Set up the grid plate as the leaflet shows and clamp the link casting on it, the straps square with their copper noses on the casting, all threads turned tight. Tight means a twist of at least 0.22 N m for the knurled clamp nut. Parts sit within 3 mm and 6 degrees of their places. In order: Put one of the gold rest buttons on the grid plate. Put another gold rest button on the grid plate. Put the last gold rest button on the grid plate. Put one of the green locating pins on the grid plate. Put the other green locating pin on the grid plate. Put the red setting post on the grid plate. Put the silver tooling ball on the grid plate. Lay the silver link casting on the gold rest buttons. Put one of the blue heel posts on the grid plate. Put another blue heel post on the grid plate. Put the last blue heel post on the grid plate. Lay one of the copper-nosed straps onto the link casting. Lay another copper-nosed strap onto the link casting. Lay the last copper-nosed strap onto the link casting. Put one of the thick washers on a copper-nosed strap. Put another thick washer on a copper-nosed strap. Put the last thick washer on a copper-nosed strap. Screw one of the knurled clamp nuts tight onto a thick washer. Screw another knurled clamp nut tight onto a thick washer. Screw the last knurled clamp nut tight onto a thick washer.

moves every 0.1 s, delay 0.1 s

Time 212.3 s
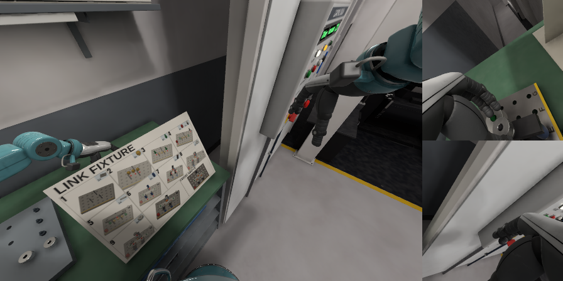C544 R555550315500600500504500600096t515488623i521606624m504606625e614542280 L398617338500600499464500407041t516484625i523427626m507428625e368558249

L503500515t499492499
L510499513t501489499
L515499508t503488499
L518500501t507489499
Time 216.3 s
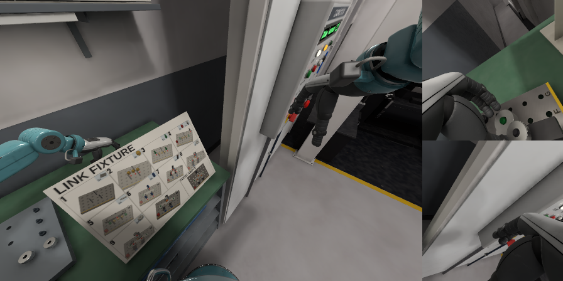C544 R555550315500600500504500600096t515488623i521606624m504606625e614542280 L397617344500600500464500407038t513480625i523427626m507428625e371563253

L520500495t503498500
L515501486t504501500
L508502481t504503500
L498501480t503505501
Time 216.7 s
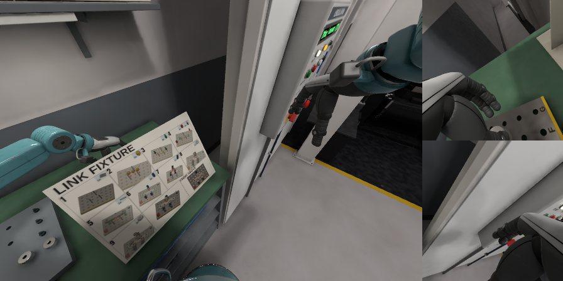C544 R555551315500600500504500600096t515488623i521606624m504606625e614542280 L405617342500600500464500407031t516473624i523427626m507428625e370563252

L491501482t501507501
L484501489t499507501
L482500495t498505500
L487500496t497502500
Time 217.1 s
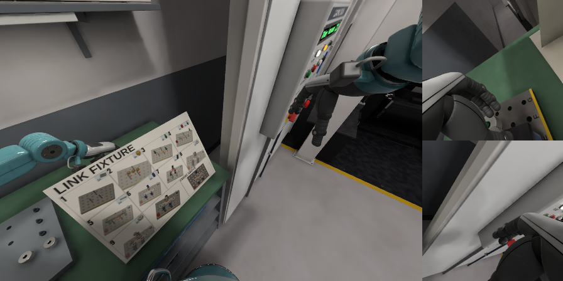C544 R555550315500600500504500600096t515488623i521606624m504606625e614542280 L402617337500600500464500407037t518479625i523427626m507428625e368558248

L494501494t497500500
Lt498498500
hold
Lt500498500
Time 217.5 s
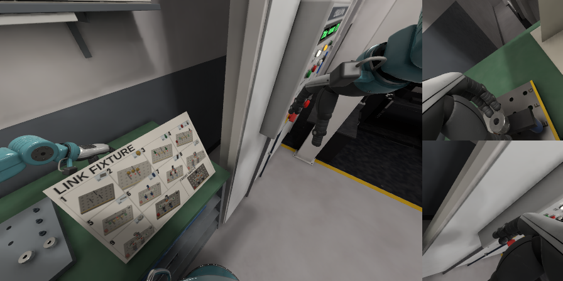C544 R555550315500600500504500600096t515488623i521606624m504606625e614542280 L398618335500600500464500407037t515480625i523427626m507428625e367555246

L500500500
L500500500
L501500503
L501500506
L496499510
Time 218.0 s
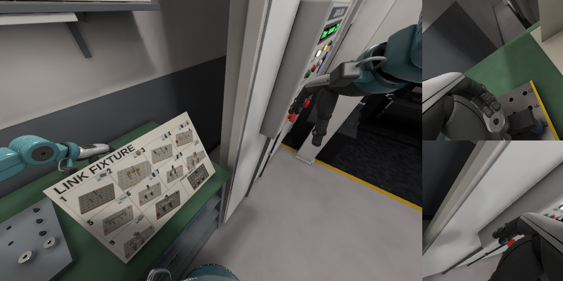C544 R555550315500600500504500600096t515488623i521606624m504606625e614542280 L399618336500600500464500407036t515479625i523427626m507428625e367557247

L491500513
L494500517
L500500519t500497499
L509499517e507510515
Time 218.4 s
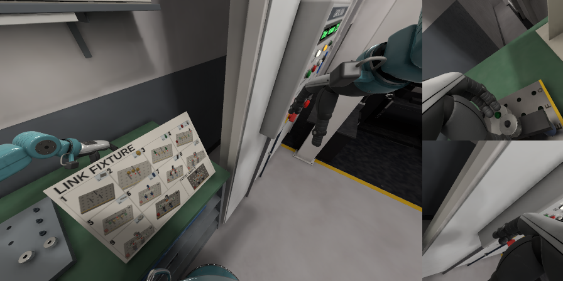C544 R555550315500600500504500600096t515488623i521606624m504606625e614542280 L396618340500600500464500407039t515481625i523427626m507428625e369560250

L515500512t501496499
L519500503t502497500
L520500495t504498500
L516501486
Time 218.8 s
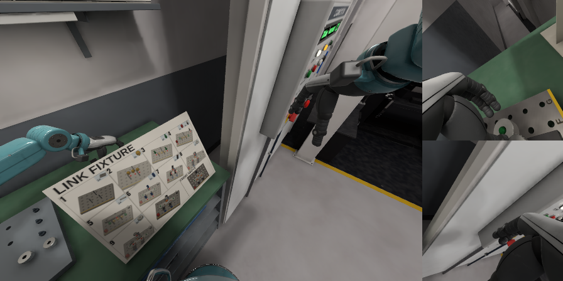C544 R555550315500600500504500600096t515488623i521606624m504606625e614542280 L401617345500600500464500407034t511476623i523427626m507428625e371563255

L508502481t505504501
L498501480t503505501
L491501483t501506501
L485500489500500500500t499505501
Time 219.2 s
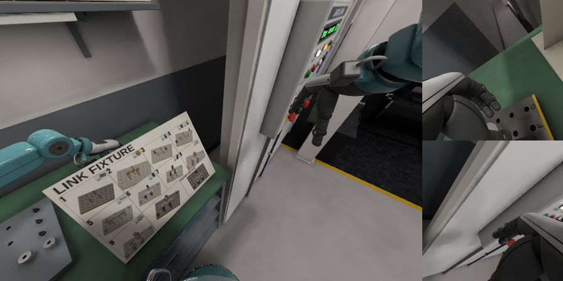C544 R555550315500600500504500600096t515488623i521606624m504606625e614542280 L405617339500600500464500407033t518476624i523427626m507428625e369560250

L483500495t498504501
L487500496t497502500
L494501494t497500500
Lt498498500
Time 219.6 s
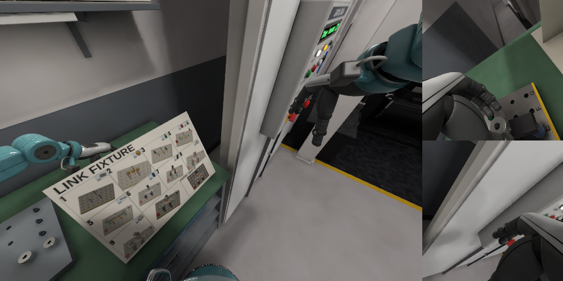C544 R555550315500600500504500600096t515488623i521606624m504606625e614542280 L399617335500600500464500407038t516481625i523427626m507428625e367555246

Lt499498500
L499500500
hold
Lt500496500i500504500m500503500
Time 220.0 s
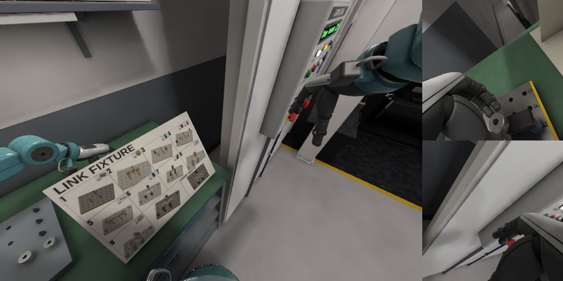C544 R555550315500600500504500600096t515488623i521606624m504606625e614542280 L398617335500600500464500407037t515479625i523427626m507428625e367554246

Lt500490500i500509500m500508500
L500501500500503500500t500496499i500502500m500501500
L499501500499515500500t501485496i499507498m499507498
L499501500499529501500t500499500i500505500m500504500
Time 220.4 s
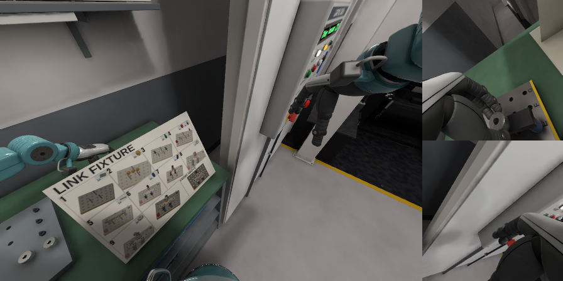C544 R555550315500600500504500600096t515488623i521606624m504606625e614542280 L398618335500600500460500408026t515473624i523433626m507432625e367555246

L500500501500539500500t500502500i501500500
L500500501500546500500t499494498i500503499m500501499
L501500500500550500500t501479493i499509497m500506497
L502500499500551500500t503469487i498516494m499513493
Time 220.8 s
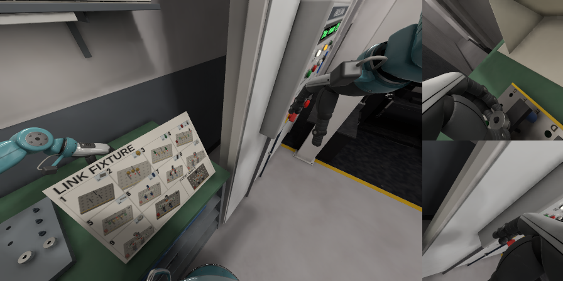C544 R555550315500600500504500600096t515488623i521606624m504606625e614542280 L398618335499600500422499438023t516472624i524433626m506436625e370562252

L501500500500550500500t503470488i498516495m499514494
L502500500500550500500t503470487i497517494m499515493
L502499499500541501500m500514494
L501499499499523501500
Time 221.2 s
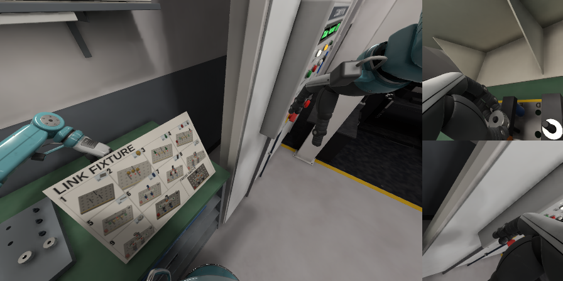C544 R555550315500600500504500600096t515488623i521606624m504606625e614542280 L398618335501600501400501506018t517469623i524435625m505437624e381568271

Lt501469487i498516495m500512495
hold
hold
L501500499500498501500t499482494i499509497m501506497
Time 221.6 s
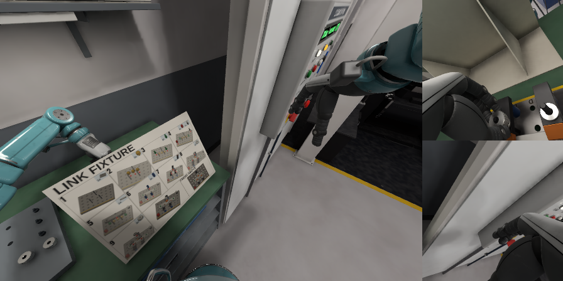C544 R555550315500600500504500600096t515488623i521606624m504606625e614542280 L398618335501600500403501526018t518470624i523435625m505438624e385567276

L500500499500496501500t500498500i500501500m501500500
L500500498500492501500t500501500i500499500m500499500
L500500499500486501500t500501500i500498500m500498500
L499501499500472501500t500501500i500497500m500498500e481499472
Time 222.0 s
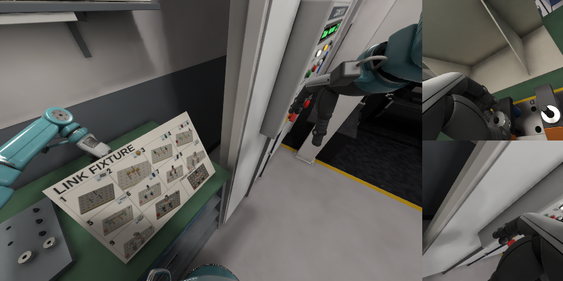C544 R555550315500600500504500600096t515488623i521606624m504606625e614542280 L398618335500600500402500518022t518473624i524434625m505437624e383568273

L499501499500462500500i500497500m500497500
L499500499500472500500t500506499i500494500m500494500
Lt499506499i500496500m501493500
L500500501t498505500m501495501
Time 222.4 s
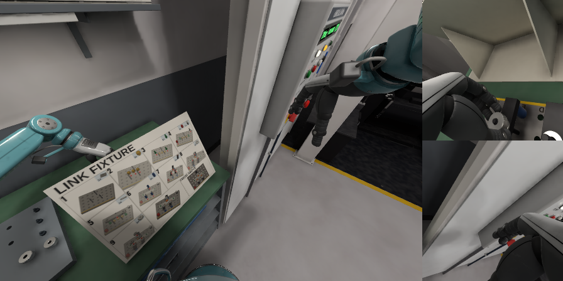C544 R555550315500600500504500600096t515488623i521606624m504606625e614542280 L398618335500600500402500479031t517476624i524429625m505432624e377567264

Lt498501501
Lt498497501i500502500m500502501
Lt499491500i500508500m500508500
L499500500501502500500t500496500i500503500m500503500
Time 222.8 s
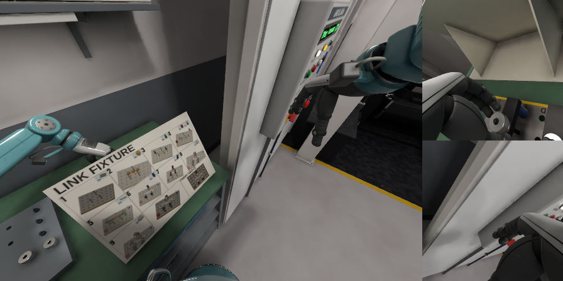C544 R555551315500600500504500600096t515488623i521606624m504606625e614542280 L398618335500600500402500479035t515479625i524428625m506428625e376567263

L499500500500513500500t501490498i500504499m500504498
L500500500500525500500t502479493i499509497m500509496
L501501501500531500500t503468487i498516495m499516493
L501500500500530500500t503469487i498516495m499515494
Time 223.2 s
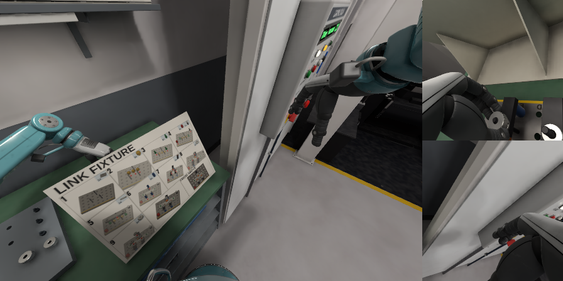C544 R555550315500600500504500600096t515488623i521606624m504606625e614542280 L398618335500600500400500497022t516470624i524434625m506434624e379568268

L501499500500520500500
Lt500470487
Lm500512495
hold
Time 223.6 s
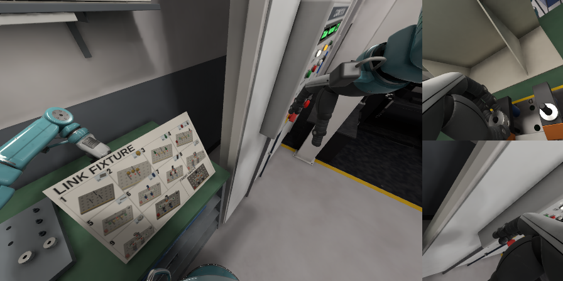C544 R555551315500600500504500600096t515488623i521606624m504606625e614542280 L398618335500600501403500525018t519469623i524435625m505437624e385567276

Lt498477492i498512497m500509497
L501500499499499500500t499492498i499504499m500503499
L501500499500496500500t500501500i500499500m500499500
L501500499500492500500t500501500
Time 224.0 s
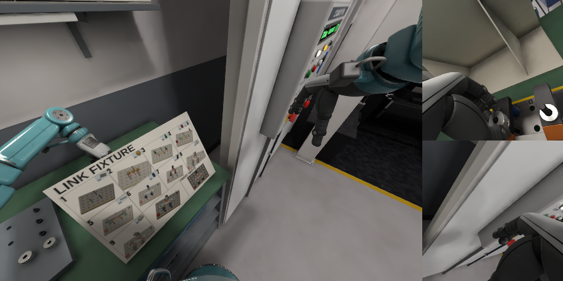C544 R555551315500600500504500600096t515488623i521606624m504606625e614542280 L398618335500600500403500524020t519470624i524434625m505436624e385567276

L501500500500487500500t500501500i500498500m500498500
L500500500500474500500t500501500i500497500m500497500
L500500500500461500500t500505499i500495500m500495500e475497462
L499500499500455500500t498506500m501495501
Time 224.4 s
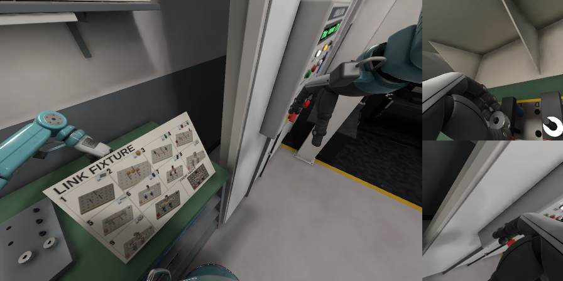C544 R555551315500600500504500600096t515488623i521606624m504606625e614542279 L398618335500600500400500495026t518473624i524432625m505433624e381568270

L499500499500454500500m501496501
L499500500501454500500t497503501m501497501
L500500500501454500500
L500499500501457499500t499500500
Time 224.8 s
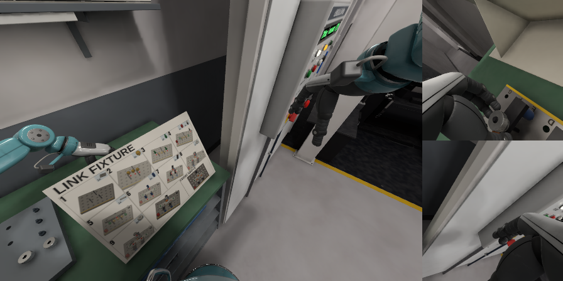C544 R555550315500600500504500600096t515488623i521606624m504606625e614542280 L398618335498600499425498434036t516479624i524428625m506428625e371563253

L500499499501460499500i500499501
L501499500501471499500
hold
hold
